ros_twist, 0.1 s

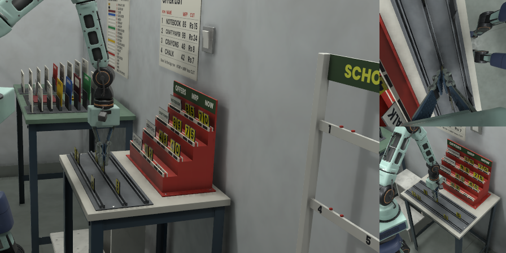R 388 138 40, 0 -1 -100, -96 -29 0, 3. Base. Camera 509 -1495 572, 10 97 -24, 99 -9 5

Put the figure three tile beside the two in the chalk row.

twist: {linear: {x: 0.000, y: 0.000, z: 0.030}, angular: {x: 0.00, y: 0.00, z: 0.00}}
gripper: {position: 0.000}
cmd_vel: {linear: {x: 0.000, y: 0.000}, angular: {z: 0.00}}
